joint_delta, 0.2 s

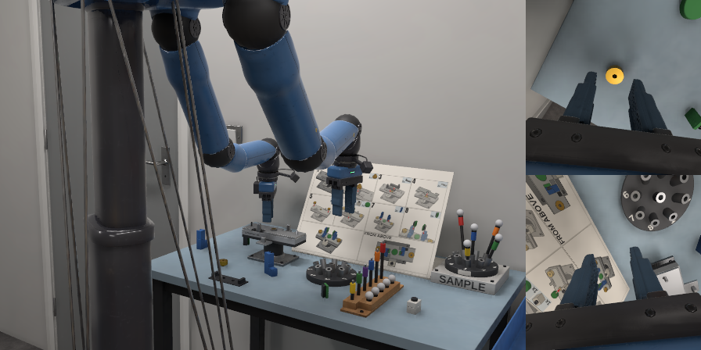R joints -39 37 63 0 -100 -66, 525 139 161, 0 0 -100, -97 -26 0, 41. L joints 36 25 65 0 -88 110, 491 521 56, 3 3 -100, -56 -83 -4, 41. Torso joints 817. Base. Camera -393 -1182 549, 44 88 -18, 89 -45 1

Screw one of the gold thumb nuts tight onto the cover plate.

R500499501500499500500 L500519457501498520500 B500500500
